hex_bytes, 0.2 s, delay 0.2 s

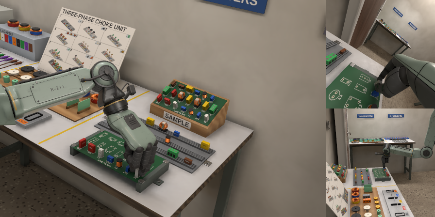R 2 574 774, 4 100 -4, 76 -6 -64, 0, tips 19 41 148, 22 68 150, 8 54 75, -13 52 68. Base. Camera 628, 5 45 89, 99 -12 0

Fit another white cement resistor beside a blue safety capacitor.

8008027E9800800800EDA7FF7E28007FA81A7FF80080080E8007F980D800800800
